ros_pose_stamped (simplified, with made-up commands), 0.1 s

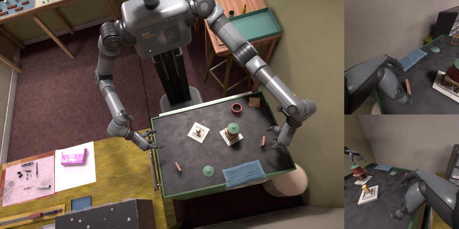R 511 -184 115, -12 69 -71, 98 18 1, 55, tips 17 -2 124, 28 94 125, 6 44 75, -13 40 67. L 674 347 102, -23 -40 -89, -93 36 8, 52, tips 17 0 124, 28 -93 125, 6 -44 75, -13 -40 66. Base. Camera 872 -16 1167, -41 -5 -91, 25 95 -17
right_pose: {position: {x: 0.5113, y: -0.1839, z: 0.1150}, orientation: {x: -0.592, y: -0.711, z: -0.247, w: 0.290}}
right_gripper: {position: 0.0547}
right_thumb: {thumb_x: 0.0169, thumb_y: -0.0019, thumb_z: 0.1237}
right_index: {index_x: 0.0279, index_y: 0.0945, index_z: 0.1254}
right_middle: {middle_x: 0.0056, middle_y: 0.0440, middle_z: 0.0750}
right_ring: {ring_x: -0.0131, ring_y: 0.0403, ring_z: 0.0668}
left_pose: {position: {x: 0.6739, y: 0.3469, z: 0.1021}, orientation: {x: 0.555, y: -0.797, z: 0.100, w: 0.215}}
left_gripper: {position: 0.0517}
left_thumb: {thumb_x: 0.0166, thumb_y: 0.0002, thumb_z: 0.1237}
left_index: {index_x: 0.0277, index_y: -0.0926, index_z: 0.1250}
left_middle: {middle_x: 0.0056, middle_y: -0.0436, middle_z: 0.0748}
left_ring: {ring_x: -0.0131, ring_y: -0.0401, ring_z: 0.0663}
base: {forward: 0.0000, left: 0.0000, turn_left: 0.000}

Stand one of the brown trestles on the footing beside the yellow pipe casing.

right_pose: {position: {x: 0.5104, y: -0.1842, z: 0.1155}, orientation: {x: -0.591, y: -0.711, z: -0.247, w: 0.290}}
right_gripper: {position: 0.0546}
right_thumb: {thumb_x: 0.0170, thumb_y: -0.0022, thumb_z: 0.1237}
right_index: {index_x: 0.0280, index_y: 0.0938, index_z: 0.1249}
right_middle: {middle_x: 0.0056, middle_y: 0.0438, middle_z: 0.0756}
right_ring: {ring_x: -0.0131, ring_y: 0.0410, ring_z: 0.0669}
left_pose: {position: {x: 0.6734, y: 0.3458, z: 0.0849}, orientation: {x: 0.557, y: -0.797, z: 0.100, w: 0.212}}
left_gripper: {position: 0.0515}
left_thumb: {thumb_x: 0.0167, thumb_y: 0.0001, thumb_z: 0.1237}
left_index: {index_x: 0.0273, index_y: -0.0924, index_z: 0.1249}
left_middle: {middle_x: 0.0056, middle_y: -0.0440, middle_z: 0.0743}
left_ring: {ring_x: -0.0132, ring_y: -0.0401, ring_z: 0.0664}
base: {forward: 0.0001, left: 0.0000, turn_left: 0.000}
